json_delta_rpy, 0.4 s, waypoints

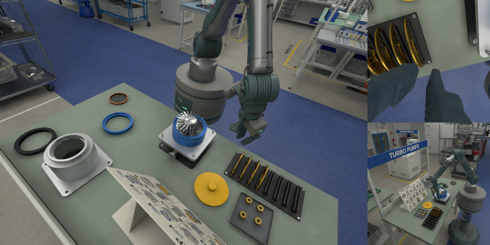R 251 428 180, -26 -2 -97, -33 -94 10, 16. Base. Camera 740 572 647, -53 -49 -69, -74 66 10

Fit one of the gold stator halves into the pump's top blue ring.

{"arm": {"position": {"x": -12.2, "y": 39.9, "z": -28.1}, "rotation": {"roll": 1.1, "pitch": -7.4, "yaw": 16.2}}, "base": {"forward": 0.1, "left": 0.0, "turn_left": 0.0}}
